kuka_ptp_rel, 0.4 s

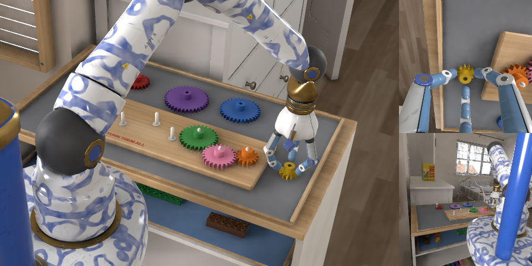R joints 10 47 -34 96 34 47 -126, 484 -273 42, 0 1 -100, 39 92 0, 38, tips 0 -27 146, 23 13 146, -24 14 146. Torso joints 506. Base. Camera -632 -518 963, 74 30 -61, 42 -91 5

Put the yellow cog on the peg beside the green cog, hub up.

PTP_REL {A1 0.45, A2 0.70, A3 0.66, A4 0.25, A5 0.41, A6 -1.04, A7 -0.39}
GRIP(24.6)
SET_thumb({thumb_x 0.0, thumb_y 3.8, thumb_z 0.0})
SET_index({index_x -2.3, index_y -1.2, index_z 0.1})
SET_middle({middle_x 3.3, middle_y -1.8, middle_z 0.0})
